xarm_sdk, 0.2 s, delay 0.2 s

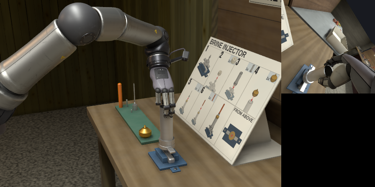R 474 -314 151, 0 0 -100, -52 -86 0, 33, tips 11 16 105, 21 60 105, 5 62 105, -8 36 47. Base. Camera -136 -1048 541, 55 77 -34, 80 -59 -4
arm.set_servo_cartesian([473.6, -313.7, 150.6, -179.8, 0.2, -31.1])
arm.set_gripper_position(343)
arm.move_thumb(11.0, 15.9, 104.5)
arm.move_index(20.9, 60.2, 105.3)
arm.move_middle(5.5, 61.9, 104.9)
arm.move_ring(-8.2, 35.7, 47.0)
base.move(0.0, 0.0, 0.0)

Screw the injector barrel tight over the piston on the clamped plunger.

arm.set_servo_cartesian([480.1, -287.1, 185.9, -179.7, 0.4, -9.7])
arm.set_gripper_position(569)
arm.move_thumb(12.3, 6.2, 104.5)
arm.move_index(20.0, 72.3, 105.4)
arm.move_middle(5.5, 72.5, 104.9)
arm.move_ring(-8.2, 33.6, 52.2)
base.move(-0.1, -0.1, 0.0)
